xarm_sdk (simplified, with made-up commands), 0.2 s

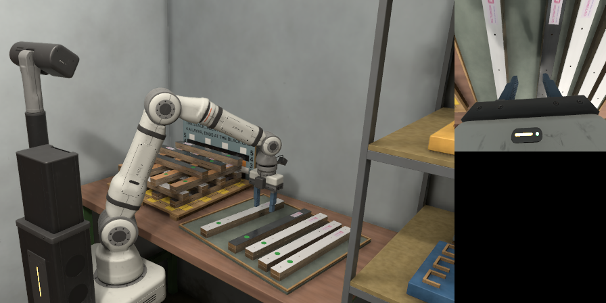R 453 -294 96, 0 1 -100, -9 -100 -1, 52. Base. Camera -692 -918 694, 79 54 -30, 57 -82 2
arm.set_servo_cartesian([453.0, -293.7, 95.8, -179.5, 0.3, -4.9])
arm.set_gripper_position(403)
base.move(0.0, 0.0, 0.0)

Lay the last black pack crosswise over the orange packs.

arm.set_servo_cartesian([449.0, -329.9, 70.6, -180.0, 0.2, -11.4])
base.move(-0.2, 0.0, 0.0)
